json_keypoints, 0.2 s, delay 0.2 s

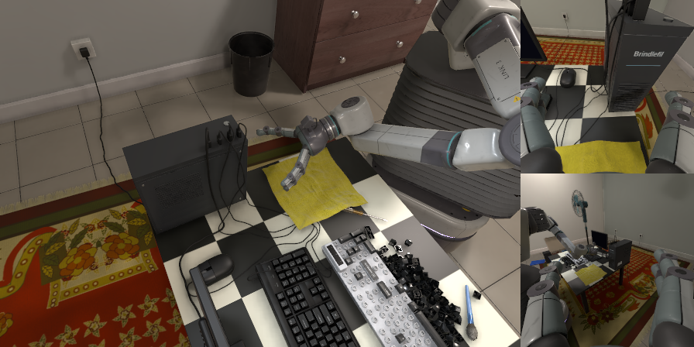R 651 -38 489, -28 96 -7, 96 28 3, 126, tips 0 -75 146, 12 74 147, -12 74 147. L 414 597 191, 56 73 -39, 80 -60 2, 126, tips 0 90 136, 12 -89 138, -12 -89 137. Camera 170 1085 839, 29 -53 -80, -84 -54 5
{"right": {"points": [684.3, -153.1, 497.5, 580.7, -58.7, 486.7, 720.8, -17.5, 491.5], "thumb": [0.0, -74.9, 145.6], "index": [11.5, 73.6, 146.7], "middle": [-11.5, 73.6, 146.7]}, "left": {"points": [347.1, 509.0, 237.2, 472.6, 553.6, 192.7, 355.4, 640.7, 189.0], "thumb": [0.0, 89.6, 136.1], "index": [11.5, -88.7, 137.6], "middle": [-11.5, -88.7, 137.5]}}

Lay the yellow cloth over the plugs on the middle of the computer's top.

{"right": {"points": [684.3, -153.2, 497.6, 580.7, -58.9, 486.8, 720.8, -17.7, 491.6]}, "left": {"points": [341.9, 487.9, 194.4, 453.5, 523.8, 116.9, 332.8, 606.1, 119.1], "thumb": [0.0, 87.0, 138.5], "index": [11.5, -85.3, 139.8], "middle": [-11.5, -85.3, 139.7]}}
